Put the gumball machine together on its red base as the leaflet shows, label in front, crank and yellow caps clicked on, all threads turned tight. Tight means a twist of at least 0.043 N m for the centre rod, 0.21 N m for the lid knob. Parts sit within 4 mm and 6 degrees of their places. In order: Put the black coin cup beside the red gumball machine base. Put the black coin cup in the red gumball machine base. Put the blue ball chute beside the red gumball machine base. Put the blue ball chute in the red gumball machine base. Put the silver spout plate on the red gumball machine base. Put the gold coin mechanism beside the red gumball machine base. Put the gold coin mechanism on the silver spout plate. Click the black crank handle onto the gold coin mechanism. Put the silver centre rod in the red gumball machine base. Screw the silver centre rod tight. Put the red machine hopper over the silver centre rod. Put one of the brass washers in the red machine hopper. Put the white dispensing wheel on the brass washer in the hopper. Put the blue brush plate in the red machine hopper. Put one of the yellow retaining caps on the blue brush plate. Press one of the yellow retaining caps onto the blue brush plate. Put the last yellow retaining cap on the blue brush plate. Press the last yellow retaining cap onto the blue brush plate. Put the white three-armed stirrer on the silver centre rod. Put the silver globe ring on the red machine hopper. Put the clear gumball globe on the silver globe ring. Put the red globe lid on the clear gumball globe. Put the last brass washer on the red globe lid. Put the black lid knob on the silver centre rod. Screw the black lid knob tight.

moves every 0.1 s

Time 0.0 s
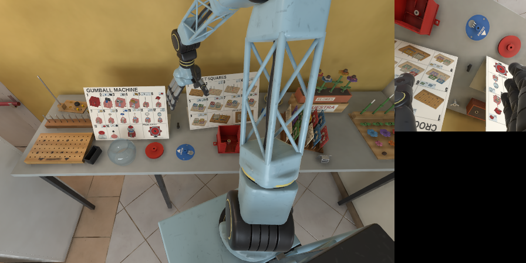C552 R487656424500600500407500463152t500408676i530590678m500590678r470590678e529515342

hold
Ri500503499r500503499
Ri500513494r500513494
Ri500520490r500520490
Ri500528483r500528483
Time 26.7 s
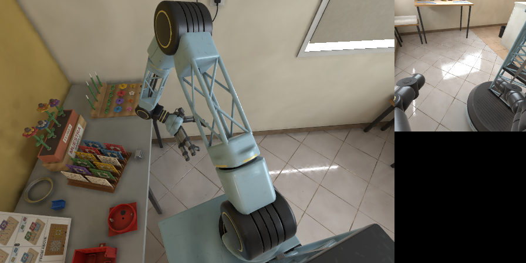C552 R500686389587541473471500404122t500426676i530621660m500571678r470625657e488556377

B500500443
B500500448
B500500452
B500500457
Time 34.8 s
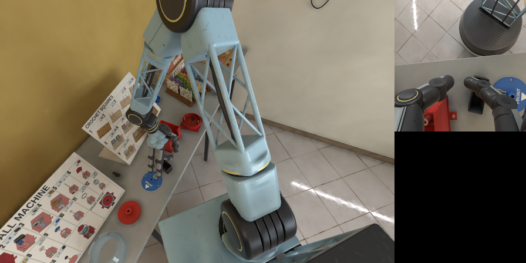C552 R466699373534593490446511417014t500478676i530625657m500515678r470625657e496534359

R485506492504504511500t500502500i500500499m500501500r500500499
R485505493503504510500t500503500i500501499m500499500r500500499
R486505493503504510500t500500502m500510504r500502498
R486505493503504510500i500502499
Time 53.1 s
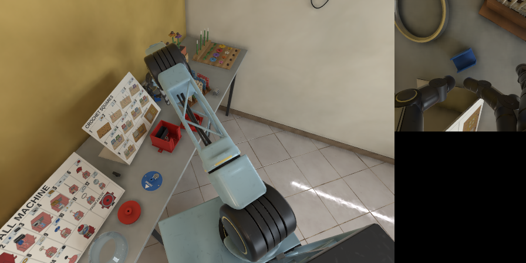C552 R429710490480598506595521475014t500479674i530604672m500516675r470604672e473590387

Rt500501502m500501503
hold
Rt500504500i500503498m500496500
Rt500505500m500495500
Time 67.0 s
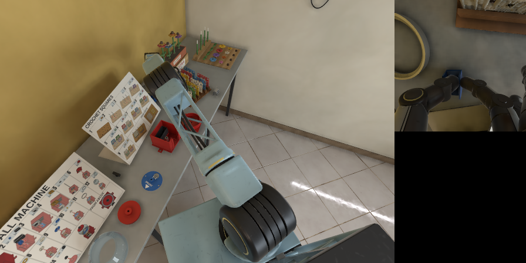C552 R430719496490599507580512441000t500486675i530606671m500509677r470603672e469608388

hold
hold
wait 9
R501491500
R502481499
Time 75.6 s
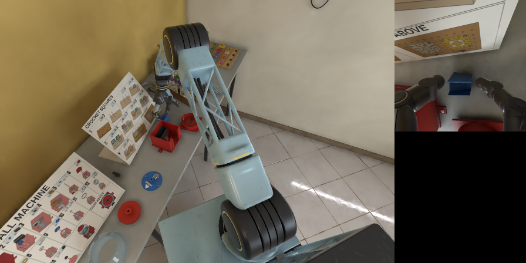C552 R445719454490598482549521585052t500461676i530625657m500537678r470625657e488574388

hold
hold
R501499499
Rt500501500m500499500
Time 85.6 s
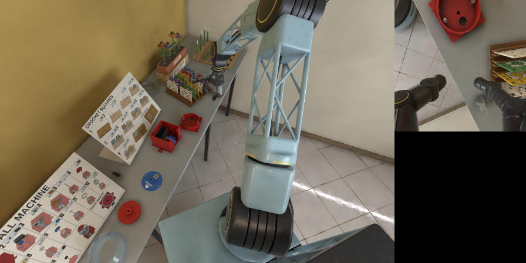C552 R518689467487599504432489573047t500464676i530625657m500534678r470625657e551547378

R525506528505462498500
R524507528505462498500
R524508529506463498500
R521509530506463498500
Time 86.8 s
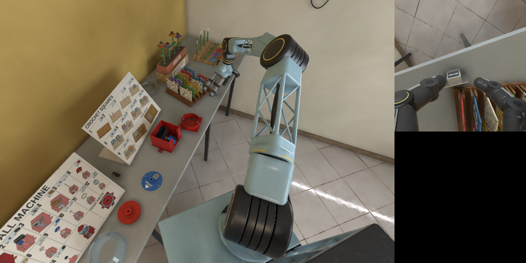C552 R536705504490599504432496427047t500464676i530625657m500534678r470625657e567592397

R492517518504475498500
R494512512503483499500
R498505506502492499500
hold
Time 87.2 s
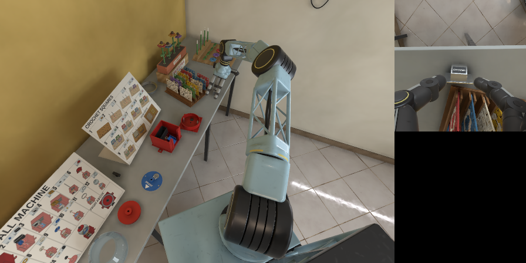C552 R534710509491599504453499412047t500464676i530625657m500534678r470625657e564601400

hold
hold
R500511501500501500500
R499522501500502500500
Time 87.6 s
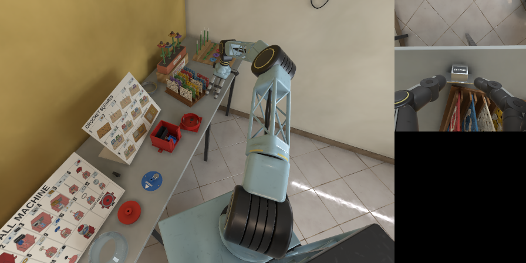C552 R534711510491599505453500412047t500464676i530625657m500534678r470625657e563602401

R498528501500502500500
R499523501e500516502
R499518500
R500513500
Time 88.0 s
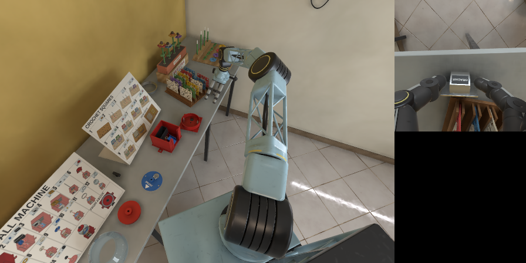C552 R534721510491599505451500413047t500464676i530625657m500534678r470625657e563609402

R499507500
hold
hold
R500500500
Rt500501500m500499500
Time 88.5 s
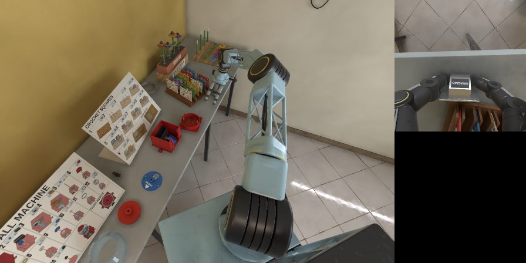C552 R534723510491599505451500413047t500464676i530625657m500534678r470625657e562610402

Rt500504500m500496500
hold
Rt500504500m500496500
Rt500504500m500496500
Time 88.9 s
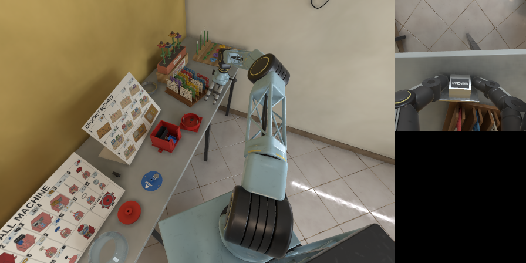C552 R534723510491599505451500413039t500467675i530625657m500530678r470625657e562610402

Rt500504500m500496500
Rt500504500m500496500
Rt500504500m500496500
Rt500500501m500499500
Rt500504499i500498501m500493498r500497502
Rt500508497i500494505m500487496r500493506
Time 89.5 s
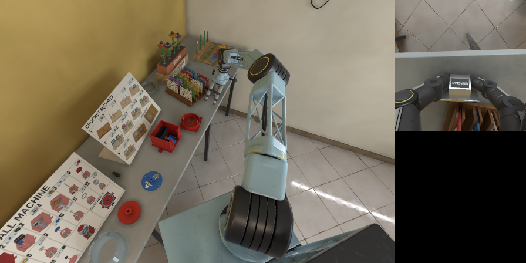C552 R534723510491599505451500413033t500470676i530623658m500526678r470623659e562610402

Rt500511496i500493506m500483494r500493506
Ri500492506m500484495r500492506
Rt500511497i500492506m500483495r500492506
Ri500492506r500492506
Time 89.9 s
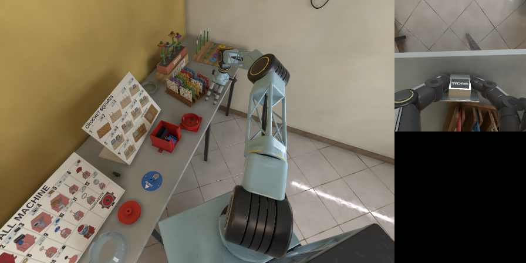C552 R534723510491599505451500413031t500472675i530614665m500525677r470613666e562610402

Ri500492505r500492505
Ri500492505r500492505
R500498500i500492505r500492505
R500491500i500492505r500492505
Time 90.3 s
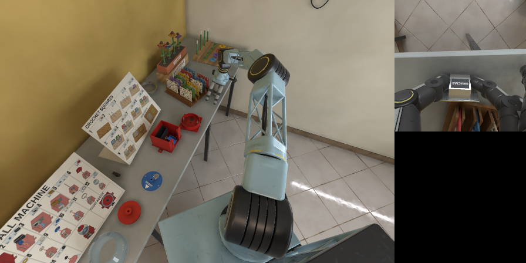C552 R534723510491599505451500413031t500472675i530604672m500525678r470604672e562610402

R500481499i500492504
R498469495
R494463487
R486463474i500496501
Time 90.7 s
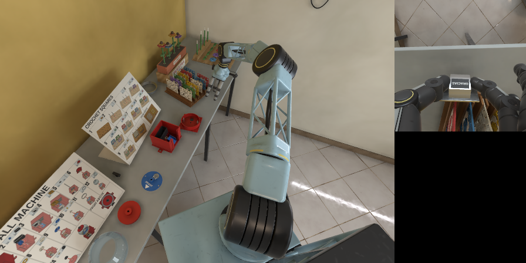C552 R532711507491599506451500413031t500472675i530597675m500525678r470599675e564600400

R480469461500499500500
R474476451
R471481446499498500500e508452479
R470485443
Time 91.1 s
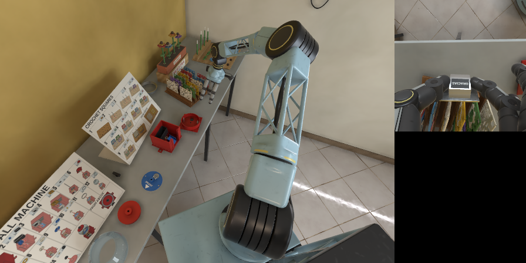C552 R521701487492599506452501412031t500472675i530594676m500525678r470599675e568578392

R469487443499498501500
R468487443
R467488443499498500500
R467489443
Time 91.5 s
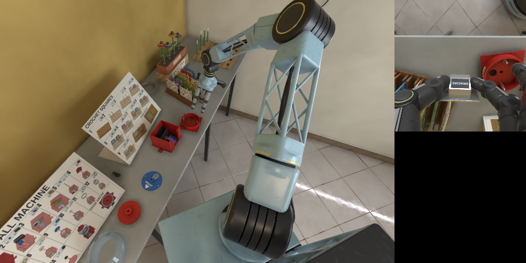C552 R508696464491599506454502411031t500472675i530594676m500525678r470599675e566560383

R467490444499498500500
R467491444
R466491444
R466493443498498500500e483475484
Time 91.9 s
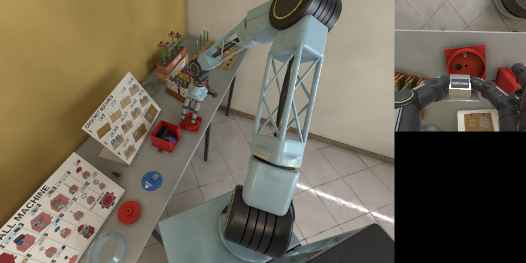C552 R494693441491599506455502411031t500472675i530594676m500525678r470599675e558546375

R466494443
R467497444499498501500
R467500445
R470504449499499500500
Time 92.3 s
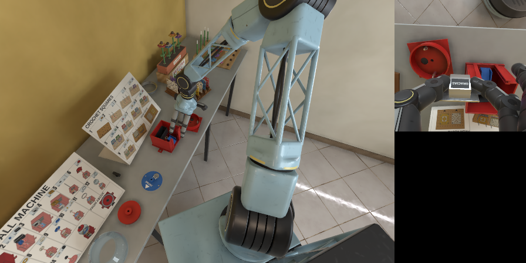C552 R481692418491599506457501410031t500472675i530594676m500525678r470599675e548536369

R475508456499499500500
R480510464
R485509471
R491506482
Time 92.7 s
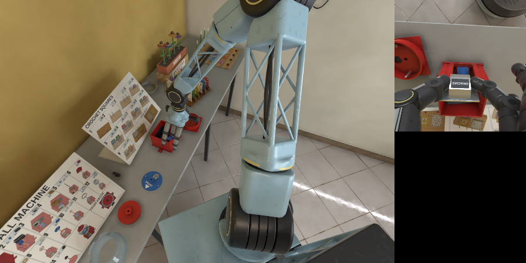C552 R473696404491599505458501409031t500472675i530594676m500525678r470599675e536532366

hold
R500500500
hold
hold
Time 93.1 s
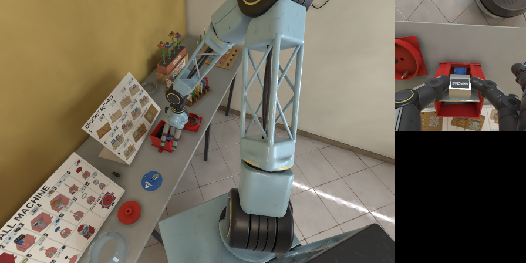C552 R472696404491599505458501409031t500472675i530594676m500525678r470599675e535532366

R500503499499499501500
R501506499499499503500
R502508500
R501508500
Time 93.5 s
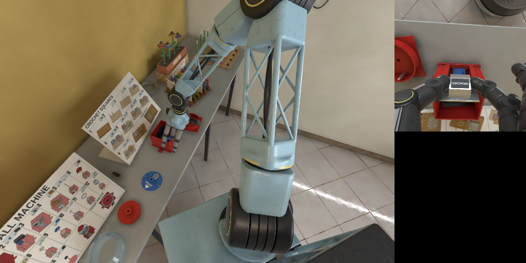C552 R472699403488599504459499409031t500472675i530594676m500525678r470599675e537534368

R499505500
R499502500
R499501501
R498501501
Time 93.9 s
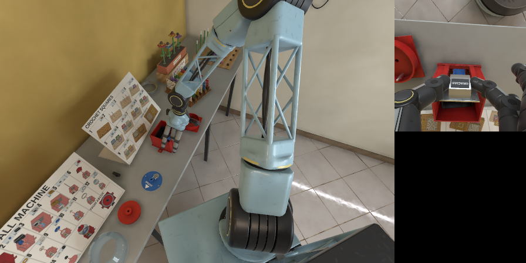C552 R472700404488599504459499409031t500472675i530594676m500525678r470599675e536535369

R498502501
R499502500
R500502499
R500502499
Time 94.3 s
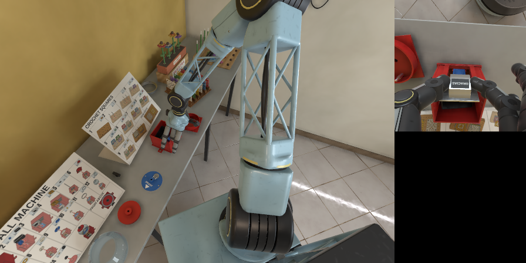C552 R472701403488599504459499409031t500472675i530594676m500525678r470599675e535536369

R500502500
hold
hold
hold
R501511500
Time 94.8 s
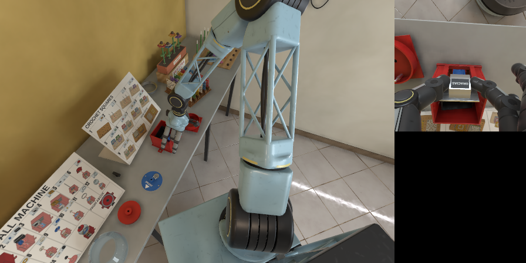C552 R472702404488599504459499409031t500472675i530594676m500525678r470599675e535536370

R501522500
R500529500
R500527500
R500525499
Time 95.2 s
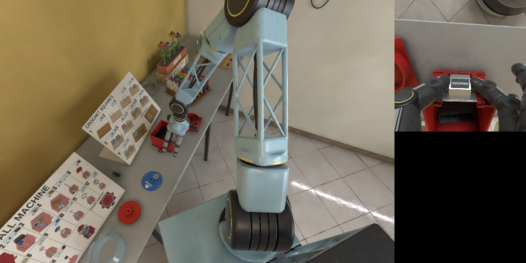C552 R472712404488599504459499409031t500472675i530594676m500525678r470599675e529542375

R500521500
R500516500
R500510500
R500505499
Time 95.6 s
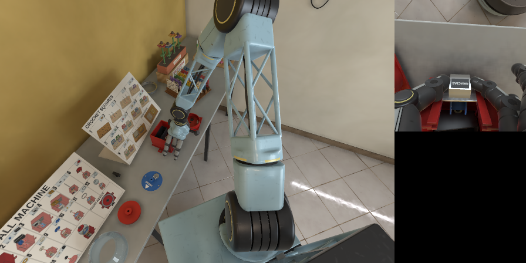C552 R472719404488599504459499409031t500472675i530594676m500525678r470599675e524546378

hold
hold
R501500500500500500500t500506499m500491498r500499500
R501499500t500501500m500499500r500501500
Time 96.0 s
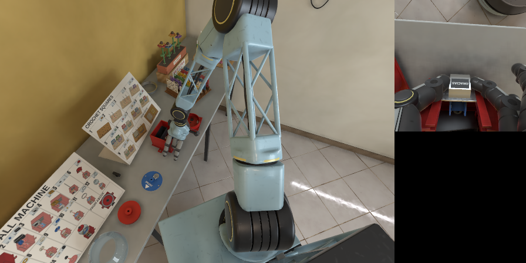C552 R472720404488599504459499409032t500471676i530594676m500526678r470600675e524546378

R500495500t500499500m500501500r500501500
R500489500r500499500
R500481500t500499499m500500499r500499500
R500474500t500499500i500502499m500501500
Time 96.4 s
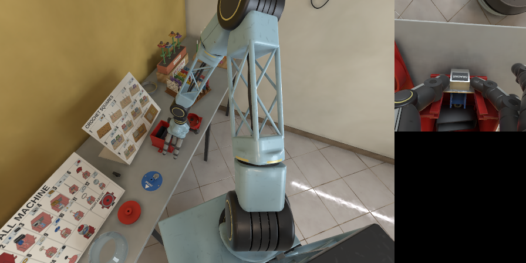C552 R472714403488599504459499409034t500470676i530594676m500527678r470600674e526543376

R501466500t500495500i500506498m500505500r500505497
R500461500t500494500i500517491m500507500r500514491
R500461501i500520489r500516489
R500466501t500497500i500519488r500516489
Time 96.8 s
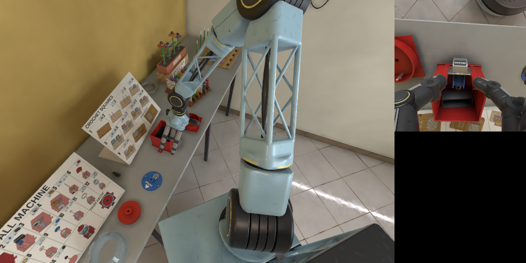C552 R472699404488599504459499409046t500464676i530612667m500533678r470614665e536535369

R500480500i500513490r500512491
R500492500i500509493r500508494
Ri500506495
Rr500502498
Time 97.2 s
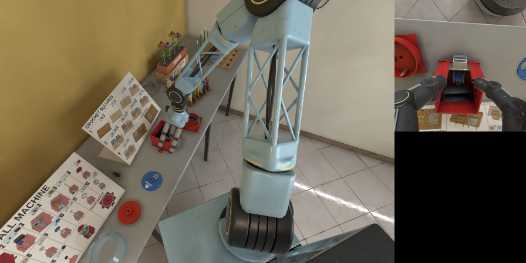C552 R472695403488599504459499409047t500464676i530624657m500534678r470624658e539533366

R500499500
R500489500i500501499r500502498
R500478500
R500468500
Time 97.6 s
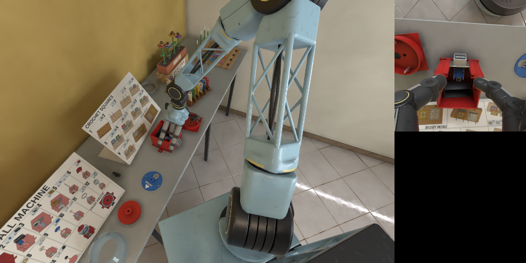C552 R472689404488599504459499409047t500464676i530623659m500534678r470622659e541531363

R500465500
R500466500
R500470500r500503497
R500481500
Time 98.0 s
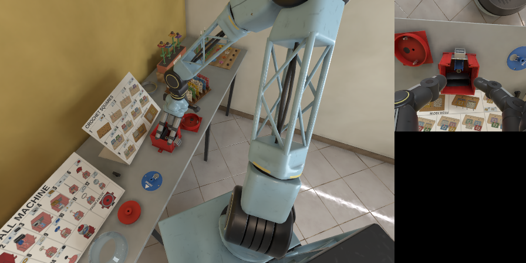C552 R472676404488599504459499409047t500464676i530623659m500534678r470622659e546524355

hold
hold
hold
Rr500504496
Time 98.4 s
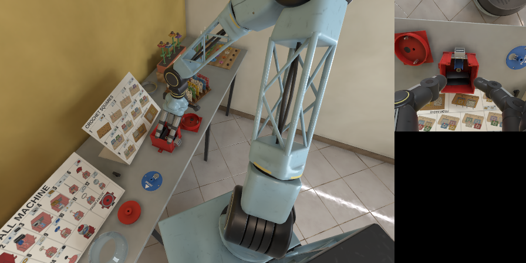C552 R472675404488599504459499409047t500464676i530623659m500534678r470622659e546524354

B496500500
B489500501
B480500501
B472500502
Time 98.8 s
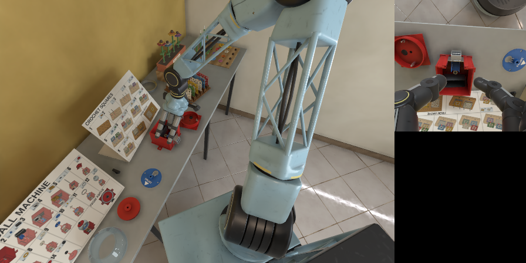C552 R472675403488599504459498409047t500464676i530623659m500534678r470622659e546524355

B465500502
B457500503
B450500503
B444500503
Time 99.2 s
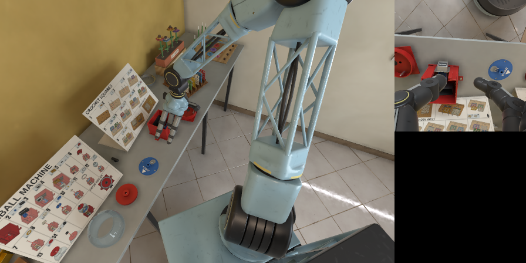C552 R472675404488599504459498409047t500464676i530623659m500534678r470622659e546524357

B439500504
Ri500502498 B434500504
B430500505
B427500505
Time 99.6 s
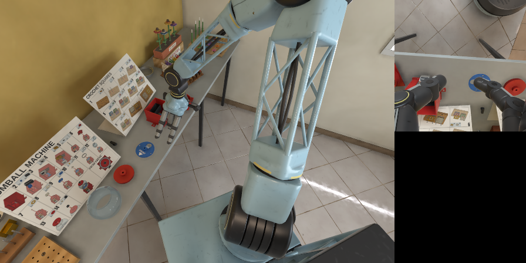C552 R472675404488599504459499409047t500464676i530623659m500534678r470622659e545524357

B425499505
Ri500503497 B425500504
B425500503
B426500504
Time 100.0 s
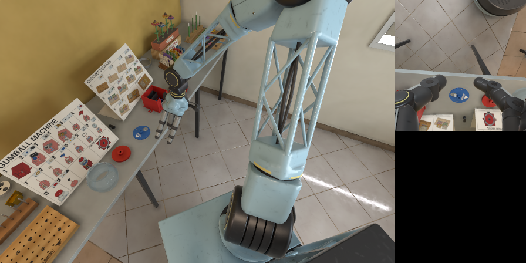C552 R472675403488599504459499409047t500464676i530622659m500534678r470622659e545524357

B427499505
B430500504
B434500503
B440500503
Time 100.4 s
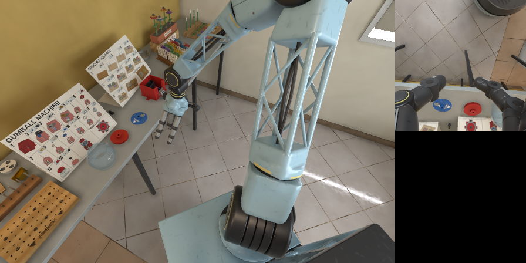C552 R472675404488599504459499409047t500464676i530622659m500534678r470622659e545524357

B445500504
B451500503
B458500503
B465500502
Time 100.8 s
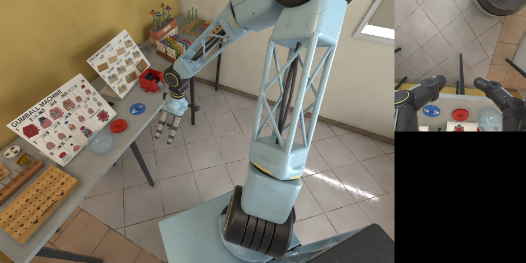C552 R472675404488599504459499409047t500464676i530622659m500534678r470622659e546524356

B473500502
R500500501 B481500502
B490500501
B499500501
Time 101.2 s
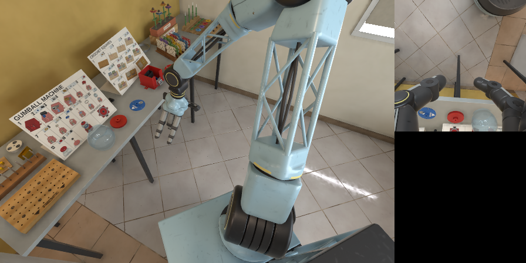C552 R472675404488599504459499409047t500464676i530622659m500534678r470622659e546524354

B508500506
B518500514
B527500523
B536501530
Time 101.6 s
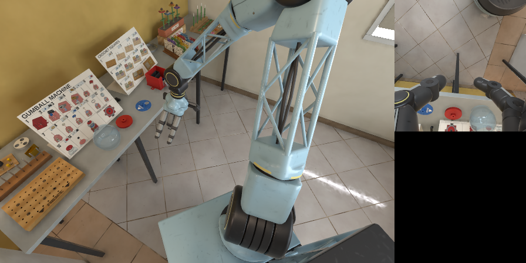C552 R472675404488599504459499409047t500464676i530622659m500534678r470622659e548524352

R499500500 B544501538
B552502544
B558502551
R498501500 B563503556
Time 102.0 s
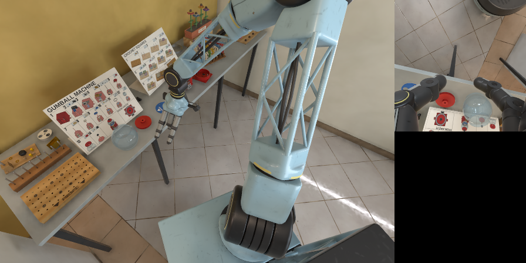C552 R472675403488599504459499409047t500464676i530622659m500534678r470622659e549524351

B568503560
B572504562
B574504564
B574504565
